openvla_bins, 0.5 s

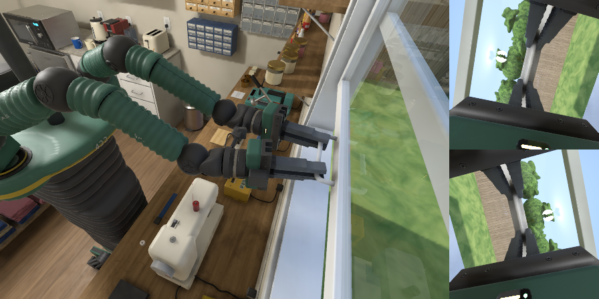R 188 44 435, 98 9 -16, -5 -72 -69, 10. L 226 -19 496, 87 32 -38, 4 72 70, 10. Base. Camera 1877, 4 -69 -72

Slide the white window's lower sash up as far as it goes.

130 69 68 122 140 117 0 129 72 70 121 140 116 0 128 128 128
